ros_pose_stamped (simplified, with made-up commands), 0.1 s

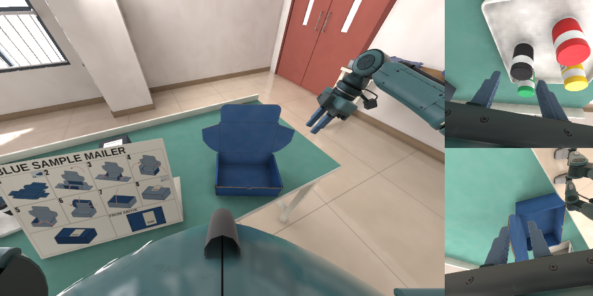R 533 -315 236, -2 33 -94, -100 3 3, 30. L 334 742 85, 49 8 -87, -14 99 1, 57. Base. Head 0 46. Camera 110 0 566, 70 0 -72, 0 -100 0
right_pose: {position: {x: 0.5332, y: -0.3150, z: 0.2358}, orientation: {x: -0.686, y: 0.708, z: 0.128, w: 0.108}}
right_gripper: {position: 0.0301}
left_pose: {position: {x: 0.3337, y: 0.7423, z: 0.0847}, orientation: {x: -0.066, y: 0.965, z: 0.022, w: 0.253}}
left_gripper: {position: 0.0575}
base: {forward: 0.0000, left: 0.0000, turn_left: 0.000}
head: {pan: 0.000, tilt: 0.801}

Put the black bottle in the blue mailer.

right_pose: {position: {x: 0.5330, y: -0.3153, z: 0.2357}, orientation: {x: -0.686, y: 0.708, z: 0.128, w: 0.108}}
left_pose: {position: {x: 0.3357, y: 0.7433, z: 0.0657}, orientation: {x: -0.066, y: 0.965, z: 0.022, w: 0.253}}
